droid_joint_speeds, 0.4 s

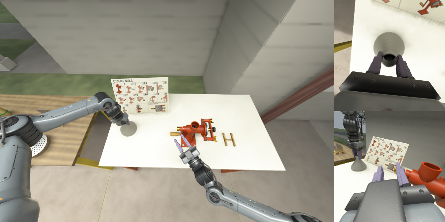R joints 33 44 -95 113 44 -4 16, 433 -9 222, 72 69 3, 64 -69 34, 36. L joints 75 57 -97 88 -66 -12 -40, 498 386 108, 9 4 -100, 34 -94 0, 39. Torso joints 553. Base. Camera 227 15 831, 52 12 -85, 22 -98 0

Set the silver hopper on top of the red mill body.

[0.44, 0.28, -0.06, 0.18, -0.60, 0.28, -0.02, 0.62, 0.20, 0.20, 0.03, 0.28, -0.04, 0.19, 0.03, 0.69, -0.003, 0.000, 0.000, 0.000]
